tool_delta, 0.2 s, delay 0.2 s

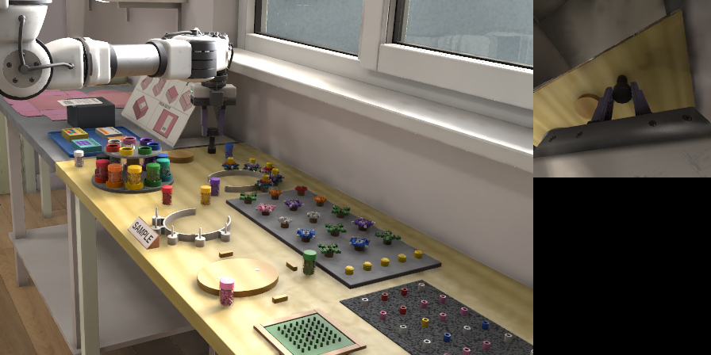R -121 429 1703, 0 100 0, 96 0 30, 30. Base. Camera 488, 2 31 95, 100 -5 0

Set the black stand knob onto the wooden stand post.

R494493464500499483488 B500500500
